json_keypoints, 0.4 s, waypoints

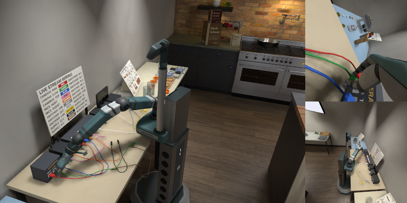R 309 754 906, 43 11 -90, -21 98 1, 8, tips 15 31 124, 16 62 126, 7 45 62. Base. Camera -773 1423 2043, 47 -75 -48, -84 -54 3
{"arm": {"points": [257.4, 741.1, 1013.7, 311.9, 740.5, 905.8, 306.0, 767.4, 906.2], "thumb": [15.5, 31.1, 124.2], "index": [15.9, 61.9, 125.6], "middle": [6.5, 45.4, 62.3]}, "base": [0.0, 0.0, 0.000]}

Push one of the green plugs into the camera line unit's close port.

{"arm": {"points": [214.6, 745.0, 1042.7, 257.5, 743.8, 930.2, 253.9, 763.5, 930.4], "thumb": [17.0, 42.5, 121.0], "index": [17.4, 50.1, 122.1]}}
